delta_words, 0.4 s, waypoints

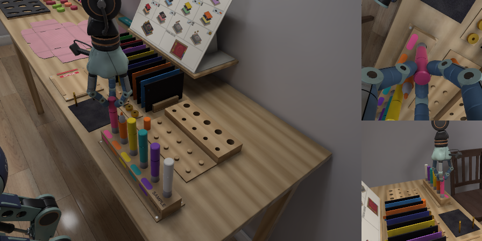R -149 418 563, -3 100 2, 80 1 60, 16, tips 0 -15 146, 13 8 147, -15 8 146. Base. Camera 559, 4 64 76, 100 -6 0

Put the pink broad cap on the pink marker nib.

R close 1t500499500i501501500m499501500 B500500500
